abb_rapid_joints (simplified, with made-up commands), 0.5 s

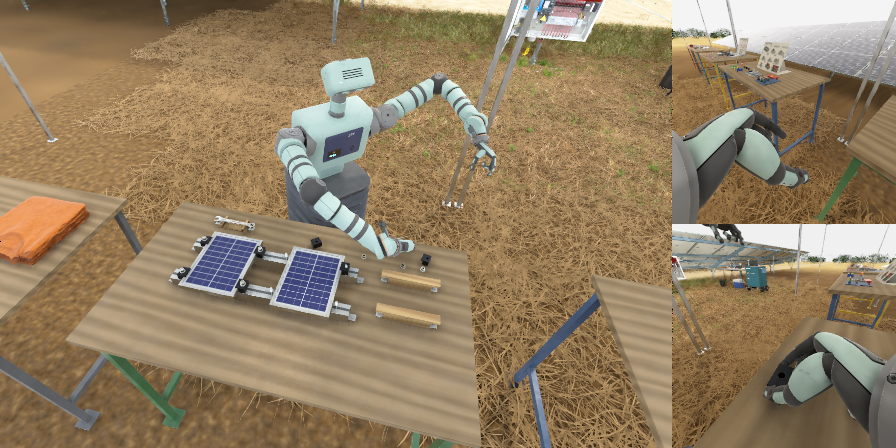R joints 97 37 -110 61 -14 55 123, 560 -6 21, -54 43 -72, 63 78 0, 19, tips 13 17 104, 12 59 105, 5 37 58. L joints 54 113 -53 110 -69 25 -138, 525 398 194, 29 -64 -71, -91 -42 1, 34, tips 13 -7 105, 13 -71 105, 5 -36 63. Torso joints 202. Base. Camera 1137 -714 966, -59 40 -70, 54 84 3
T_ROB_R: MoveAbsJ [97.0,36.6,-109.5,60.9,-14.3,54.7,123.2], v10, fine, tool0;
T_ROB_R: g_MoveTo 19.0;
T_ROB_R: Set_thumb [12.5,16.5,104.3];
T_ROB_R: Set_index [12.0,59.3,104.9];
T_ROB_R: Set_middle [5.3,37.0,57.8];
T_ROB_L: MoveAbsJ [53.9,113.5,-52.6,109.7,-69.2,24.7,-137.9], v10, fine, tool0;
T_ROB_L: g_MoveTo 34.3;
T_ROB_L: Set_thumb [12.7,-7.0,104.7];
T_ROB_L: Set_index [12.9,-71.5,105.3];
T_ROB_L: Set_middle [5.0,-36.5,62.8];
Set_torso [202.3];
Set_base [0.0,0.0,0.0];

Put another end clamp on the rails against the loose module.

T_ROB_R: MoveAbsJ [105.2,46.4,-111.1,72.5,-13.2,51.1,130.5], v150, fine, tool0;
T_ROB_R: g_MoveTo 4.5;
T_ROB_R: Set_thumb [13.9,36.2,99.4];
T_ROB_R: Set_index [15.0,39.7,99.3];
T_ROB_R: Set_middle [5.3,37.0,53.4];
T_ROB_L: MoveAbsJ [53.9,113.5,-52.5,109.8,-69.4,24.7,-137.7], v10, fine, tool0;
T_ROB_L: g_MoveTo 34.7;
T_ROB_L: Set_thumb [12.7,-6.7,104.7];
T_ROB_L: Set_index [12.9,-71.7,105.3];
T_ROB_L: Set_middle [5.0,-36.4,63.1];
Set_base [0.0,0.1,0.0];
